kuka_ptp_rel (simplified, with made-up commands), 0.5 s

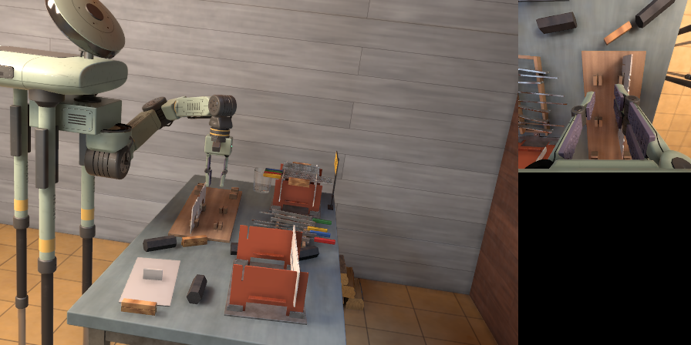R joints -87 105 64 126 61 100 41, 546 112 177, 0 -3 -100, -100 -7 0, 31. Torso joints 611. Base. Camera 815 -1494 659, -8 96 -26, 99 11 11

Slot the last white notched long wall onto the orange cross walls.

PTP_REL {A1 -16.67, A2 -2.72, A3 0.98, A4 5.71, A5 2.85, A6 -0.70, A7 12.27}
